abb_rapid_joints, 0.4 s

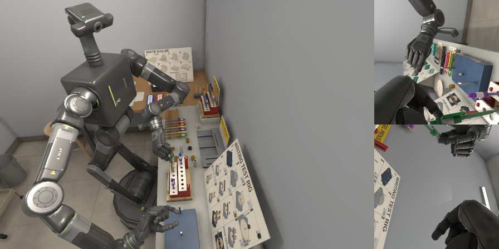R joints 39 72 -84 68 -136 -83 139, 458 -431 234, 97 21 16, -26 87 42, 9, tips 15 30 124, 16 64 125, 6 44 74, -10 41 66, -21 39 60. L joints 58 4 -83 113 17 -69 1, 361 -184 239, 67 -6 -74, 2 100 -7, 2, tips 15 -34 124, 16 -57 125, 7 -45 63, -10 -42 56, -22 -42 51. Torso joints 384. Base. Camera 599 -689 928, -21 71 -67, 97 25 -4
T_ROB_R: MoveAbsJ [38.6,71.7,-84.2,68.4,-136.4,-83.5,138.8], vmax, fine, tool0;
T_ROB_R: g_MoveTo 9.4;
T_ROB_R: Set_thumb [15.2,29.7,124.4];
T_ROB_R: Set_index [15.6,64.4,125.3];
T_ROB_R: Set_middle [6.3,43.8,73.8];
T_ROB_R: Set_ring [-9.8,40.5,65.7];
T_ROB_R: Set_little [-21.0,38.7,59.8];
T_ROB_L: MoveAbsJ [58.2,4.0,-82.7,112.8,17.1,-69.4,0.5], vmax, fine, tool0;
T_ROB_L: g_MoveTo 1.9;
T_ROB_L: Set_thumb [15.2,-34.3,123.7];
T_ROB_L: Set_index [16.2,-57.0,125.2];
T_ROB_L: Set_middle [6.8,-45.3,63.0];
T_ROB_L: Set_ring [-10.4,-42.5,55.8];
T_ROB_L: Set_little [-21.9,-42.3,50.7];
Set_torso [384.2];
Set_base [0.0,0.0,0.0];

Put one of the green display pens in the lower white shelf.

T_ROB_R: MoveAbsJ [38.6,71.8,-84.2,68.6,-136.4,-83.4,138.7], vmax, fine, tool0;
T_ROB_R: g_MoveTo 9.6;
T_ROB_R: Set_thumb [14.9,29.7,124.5];
T_ROB_R: Set_index [15.1,64.6,125.2];
T_ROB_R: Set_middle [6.1,43.9,73.5];
T_ROB_R: Set_ring [-9.8,40.6,65.5];
T_ROB_R: Set_little [-20.7,38.6,59.9];
T_ROB_L: MoveAbsJ [56.0,1.7,-88.8,110.9,6.4,-70.2,0.7], vmax, fine, tool0;
T_ROB_L: g_MoveTo 0.0;
T_ROB_L: Set_thumb [16.5,-44.6,120.4];
T_ROB_L: Set_index [17.8,-46.9,121.5];
T_ROB_L: Set_middle [6.8,-45.4,63.0];
T_ROB_L: Set_ring [-10.7,-42.7,55.7];
T_ROB_L: Set_little [-21.2,-41.8,50.9];
Set_base [-0.1,-0.1,0.0];
